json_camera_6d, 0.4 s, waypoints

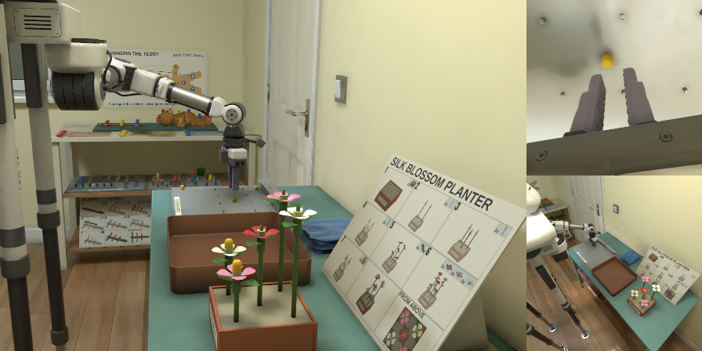R -92 30 1588, -2 97 23, 37 22 -90, 20. Base. Camera 466, 2 -97 -23
{"arm": {"position": [-0.092, 0.030, 1.588], "rotation": [0.930, -0.070, 0.361, 0.367, 0.221, -0.903], "gripper": 0.020}, "base": [0.000, 0.000, 0.000]}

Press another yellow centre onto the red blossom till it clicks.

{"arm": {"position": [-0.090, 0.040, 1.594], "rotation": [0.930, -0.065, 0.362, 0.367, 0.229, -0.902], "gripper": 0.020}, "base": [0.000, 0.000, 0.000]}
